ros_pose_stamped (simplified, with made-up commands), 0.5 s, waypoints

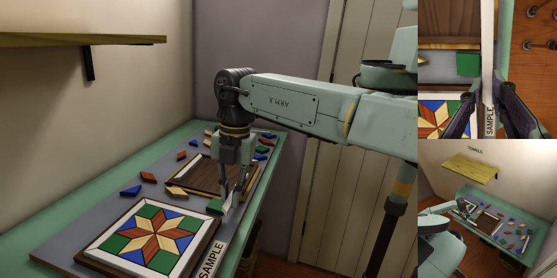R 515 187 830, 0 0 -100, -100 -1 0, 16. Base. Camera 371 670 1164, 36 -86 -37, -92 -39 2
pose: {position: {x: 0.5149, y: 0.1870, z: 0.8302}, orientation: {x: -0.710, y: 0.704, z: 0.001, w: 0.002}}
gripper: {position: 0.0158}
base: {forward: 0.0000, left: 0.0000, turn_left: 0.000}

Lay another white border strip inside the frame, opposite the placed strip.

pose: {position: {x: 0.5273, y: 0.0751, z: 0.8242}, orientation: {x: -0.711, y: 0.703, z: 0.001, w: -0.001}}
gripper: {position: 0.0090}
base: {forward: 0.0000, left: 0.0002, turn_left: 0.000}
